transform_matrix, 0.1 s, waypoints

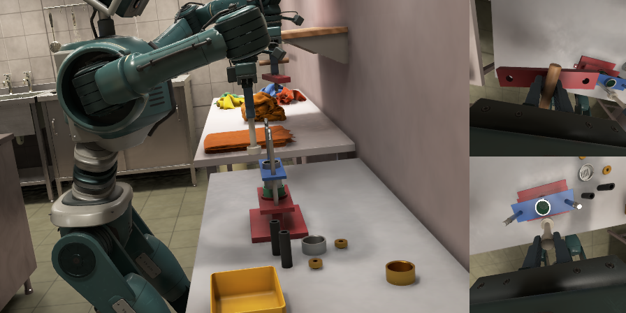R 345 -9 297, 0 0 -100, -1 -100 0, 22. L 433 295 369, -1 0 -100, -1 -100 0, 22. Base. Camera 320 -1335 496, -2 97 -22, 99 -1 -11
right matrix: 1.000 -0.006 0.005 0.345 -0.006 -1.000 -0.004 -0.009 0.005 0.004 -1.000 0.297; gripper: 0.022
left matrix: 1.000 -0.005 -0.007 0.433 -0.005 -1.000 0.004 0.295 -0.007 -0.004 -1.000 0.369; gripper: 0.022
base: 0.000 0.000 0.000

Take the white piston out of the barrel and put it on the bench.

right matrix: 1.000 -0.006 -0.003 0.305 -0.006 -1.000 -0.001 -0.069 -0.003 0.001 -1.000 0.297; gripper: 0.001
left matrix: 1.000 -0.005 -0.006 0.433 -0.005 -1.000 0.005 0.296 -0.006 -0.005 -1.000 0.370; gripper: 0.000
